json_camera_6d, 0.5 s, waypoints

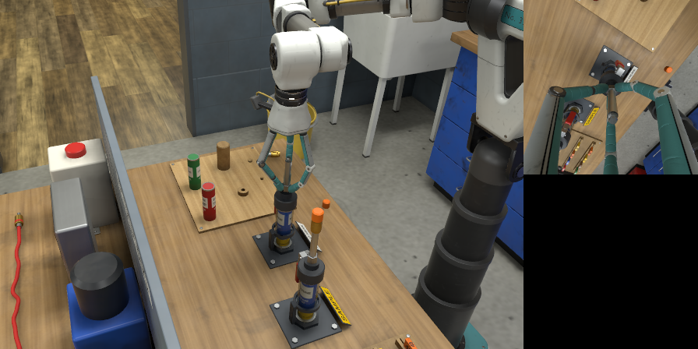R 51 22 1022, -1 80 60, 93 -22 31, 11, tips 0 -11 198, 11 7 199, -11 6 199. Base. Camera 804, 2 -80 -60
{"arm": {"position": [0.051, 0.022, 1.022], "rotation": [-0.375, -0.563, 0.736, 0.927, -0.218, 0.306], "gripper": 0.011, "thumb": [0.000, -0.011, 0.198], "index": [0.011, 0.007, 0.199], "middle": [-0.011, 0.006, 0.199]}, "base": [0.000, 0.000, 0.000]}

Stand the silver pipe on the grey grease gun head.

{"arm": {"position": [0.050, 0.022, 1.025], "rotation": [0.502, -0.508, 0.700, 0.865, 0.304, -0.400], "gripper": 0.009, "thumb": [0.000, 0.006, 0.192], "index": [-0.011, -0.006, 0.189], "middle": [0.012, -0.007, 0.189]}, "base": [0.000, 0.000, 0.000]}
